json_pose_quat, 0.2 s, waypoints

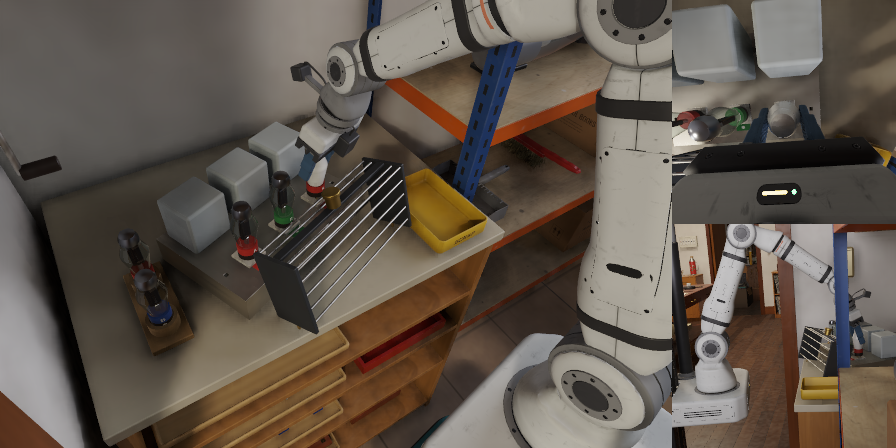R 591 17 129, 33 8 -94, 22 -98 -1, 42. Camera 89 427 649, 51 -47 -72, -66 -75 3
{"arm": {"position": [0.591, 0.017, 0.129], "rotation": [0.022, -0.979, -0.106, -0.170], "gripper": 0.042}}

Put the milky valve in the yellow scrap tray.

{"arm": {"position": [0.578, -0.012, 0.199], "rotation": [0.022, -0.987, -0.076, -0.140], "gripper": 0.033}}
